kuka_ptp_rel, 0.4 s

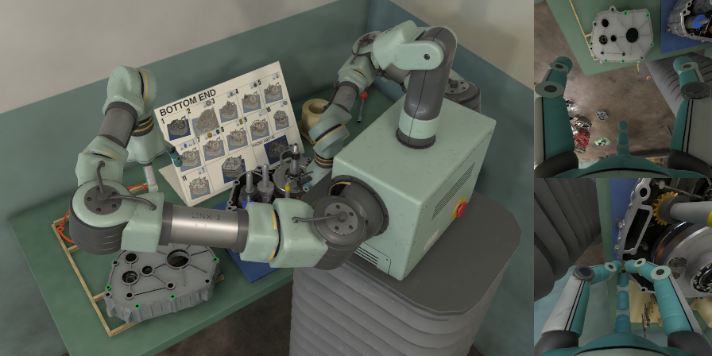R joints 76 35 -110 138 -149 96 -56, 291 -135 138, 0 0 -100, 70 -71 0, 4, tips 0 -9 145, 9 6 146, -9 5 146. L joints 110 50 -96 107 -115 117 -72, 465 260 402, 0 0 -100, 0 -100 0, 142, tips 0 82 147, 71 -41 147, -71 -41 147. Torso joints 466. Base. Camera -295 785 1295, 46 -54 -70, -76 -65 0

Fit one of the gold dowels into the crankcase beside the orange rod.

R: PTP_REL {A1 1.78, A2 0.29, A3 1.08, A4 1.70, A5 1.82, A6 1.11, A7 0.14}
R: GRIP(12.6)
R: SET_thumb({thumb_x 0.0, thumb_y -8.9, thumb_z 1.4})
R: SET_index({index_x 11.2, index_y 5.9, index_z 2.8})
R: SET_middle({middle_x -11.4, middle_y 5.8, middle_z 3.6})
L: PTP_REL {A1 0.03, A2 0.07, A3 0.03, A4 0.15, A5 0.00, A6 0.01, A7 0.08}
